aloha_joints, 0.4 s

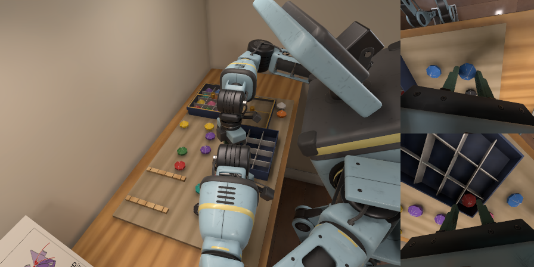R joints 131 11 -92 105 -81 88 -133, 417 22 77, 1 0 -100, -72 69 0, 42. L joints 118 62 -77 141 98 -98 59, 340 238 73, -1 0 -100, 35 94 -1, 38. Torso joints 347. Base. Camera 231 608 693, 34 -68 -65, -92 -38 -9
[2.066, 1.081, -1.341, 2.461, 1.710, -1.703, 1.034, 0.34, 2.280, 0.195, -1.601, 1.824, -1.420, 1.530, -2.321, 0.38, 0.347, 0.000, 0.000, 0.000]

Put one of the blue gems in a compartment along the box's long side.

[2.166, 0.767, -1.344, 2.413, 1.802, -1.708, 1.430, 0.33, 2.291, 0.323, -1.618, 1.794, -1.415, 1.541, -2.430, 0.38, 0.346, 0.000, 0.000, 0.000]
